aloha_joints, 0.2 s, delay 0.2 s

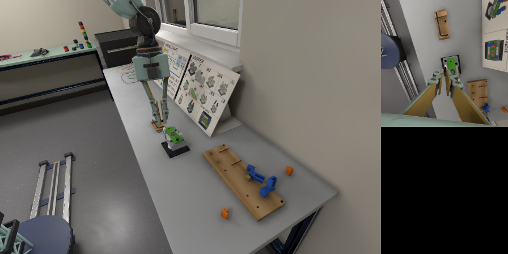R joints 6 50 93 -14 41 -67, 848 -140 152, -6 -16 -99, 95 -31 -1, 8. Torso joints 168. Base. Camera 695 -780 557, 32 75 -58, 89 -45 -8
[0.103, 0.865, 1.629, -0.251, 0.707, -1.161, 0.05, 0.168, 0.000, 0.000, 0.000]

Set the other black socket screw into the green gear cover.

[-0.089, 1.019, 1.452, -0.711, 1.105, -0.690, 0.00, 0.167, 0.000, 0.000, 0.000]
